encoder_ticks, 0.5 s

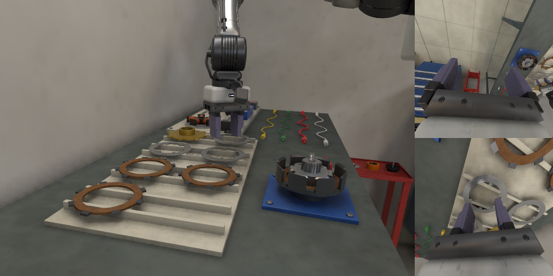R joints 53 111 -95 123 78 -50 -24, 198 -557 81, 0 0 -100, 64 -77 0, 42. L joints 98 10 -82 98 99 -98 89, 446 -50 341, 0 0 -100, 0 -100 0, 94. Torso joints 307. Base. Camera 851 -408 249, -92 -27 -27, -29 96 2
2654,3315,971,3451,2938,1478,1777,42,3166,2165,1116,3163,3180,930,3061,94,307,0,0,2048

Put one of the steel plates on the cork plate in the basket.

2644,3302,949,3432,2924,1506,1777,42,3166,2165,1116,3162,3180,930,3061,94,307,0,0,2048
